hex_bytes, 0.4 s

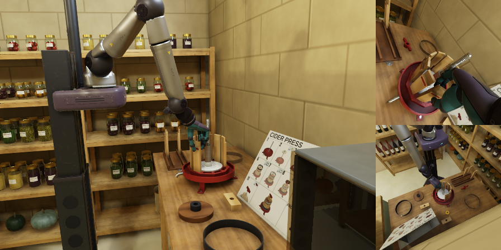R 31 332 1128, 3 100 0, 70 -2 71, 24, tips 15 27 124, 24 67 126, 7 66 125, -10 40 65, -22 39 59. Base. Camera 515, -1 20 98, 100 3 0

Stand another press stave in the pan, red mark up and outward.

87484450C7F680A848BEF80080080080080080080080C800800800800800800800800800800
